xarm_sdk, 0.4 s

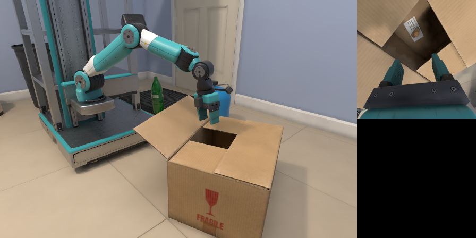R 789 145 333, 16 5 -99, 97 -19 15, 66. Camera 1333 -479 674, -70 60 -39, 65 76 0
arm.set_servo_cartesian([789.0, 145.4, 333.1, 171.5, -4.9, 79.4])
arm.set_gripper_position(595)

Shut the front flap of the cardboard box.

arm.set_servo_cartesian([719.4, 123.3, 379.6, 166.9, -3.1, 96.4])
arm.set_gripper_position(740)
